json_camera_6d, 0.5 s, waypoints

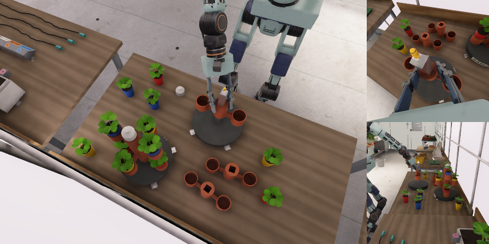R 140 -64 862, 17 87 47, -97 22 -5, 49. Base. Camera 949, -5 -41 -91
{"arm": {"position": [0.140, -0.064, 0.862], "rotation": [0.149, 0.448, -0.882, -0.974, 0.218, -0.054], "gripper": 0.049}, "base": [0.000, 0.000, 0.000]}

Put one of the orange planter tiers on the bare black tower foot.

{"arm": {"position": [0.143, -0.036, 0.925], "rotation": [0.149, 0.449, -0.881, -0.974, 0.220, -0.053], "gripper": 0.044}, "base": [0.000, 0.000, 0.000]}
